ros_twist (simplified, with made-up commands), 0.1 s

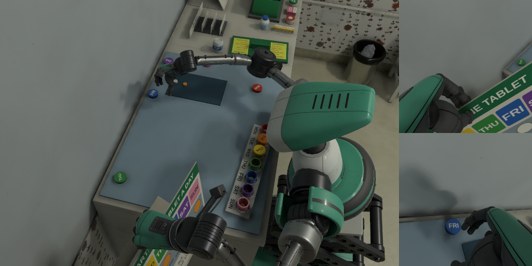R 709 -239 86, 8 12 -99, 78 -62 -1, 55, tips 15 12 124, 24 82 125, 7 82 125, -10 40 66, -21 39 59. L 495 461 364, 14 -3 -99, -97 20 -14, 0, tips 15 -39 124, 23 -53 125, 6 -53 125, -10 -43 56, -22 -42 51. Base. Camera 335 755 1172, 13 -59 -79, -97 -25 2

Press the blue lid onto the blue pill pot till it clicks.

right_twist: {linear: {x: 0.137, y: -0.035, z: -0.028}, angular: {x: -0.02, y: 0.00, z: -0.71}}
right_gripper: {position: 0.055}
right_thumb: {thumb_x: 0.000, thumb_y: 0.000, thumb_z: 0.000}
right_index: {index_x: 0.000, index_y: 0.000, index_z: 0.000}
right_middle: {middle_x: 0.000, middle_y: 0.000, middle_z: 0.000}
right_ring: {ring_x: 0.000, ring_y: 0.000, ring_z: 0.000}
right_little: {little_x: 0.000, little_y: 0.000, little_z: 0.000}
left_twist: {linear: {x: 0.000, y: 0.000, z: 0.000}, angular: {x: 0.00, y: 0.00, z: 0.00}}
left_gripper: {position: 0.000}
left_thumb: {thumb_x: 0.000, thumb_y: 0.000, thumb_z: 0.000}
left_index: {index_x: 0.000, index_y: 0.000, index_z: 0.000}
left_middle: {middle_x: 0.000, middle_y: 0.000, middle_z: 0.000}
left_ring: {ring_x: 0.000, ring_y: 0.000, ring_z: 0.000}
left_little: {little_x: 0.000, little_y: 0.000, little_z: 0.000}
cmd_vel: {linear: {x: 0.000, y: 0.000}, angular: {z: 0.00}}
